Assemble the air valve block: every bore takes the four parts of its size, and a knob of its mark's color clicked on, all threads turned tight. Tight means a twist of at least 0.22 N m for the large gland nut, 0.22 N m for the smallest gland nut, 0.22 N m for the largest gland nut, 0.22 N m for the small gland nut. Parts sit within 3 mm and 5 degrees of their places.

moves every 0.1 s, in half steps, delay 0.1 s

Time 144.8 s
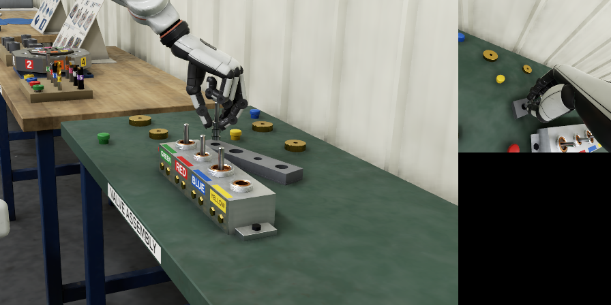C518 R503583571504600500600496502009t522549676i534579678m509581677r485561580l469559573e371491536

R509444416
R513456403
R514462395
R514468393
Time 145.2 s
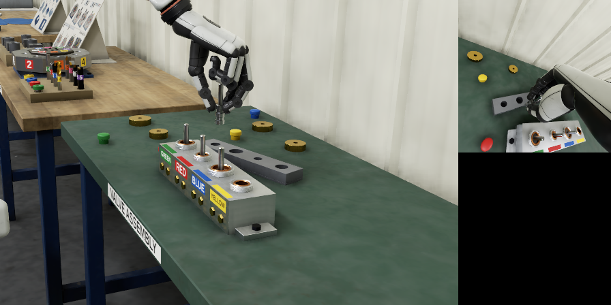C518 R505572552504600501600496502009t522549676i534579678m509581677r485561580l469559573e369491533

R512474391498502500500
R512480389
R512484391
R514490391498502500500
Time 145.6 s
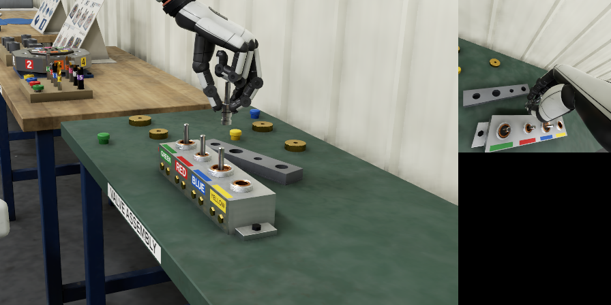C518 R509567526504600501600496502009t522549676i534579678m509581677r485561580l469559573e371491531

R514494389
R512500391
R512506393500502500500
R511516403
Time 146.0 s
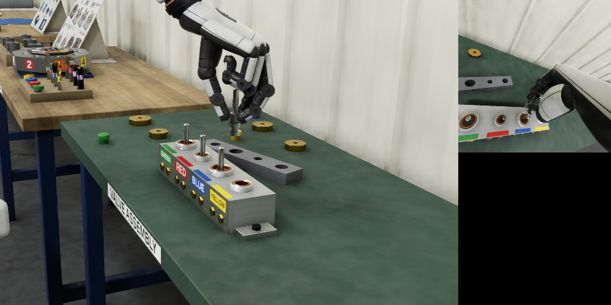C518 R512567504504600501600496501009t522549676i534579678m509581677r485561580l469559573e379493526

R509524414
R506532434
R504534456
R501528478
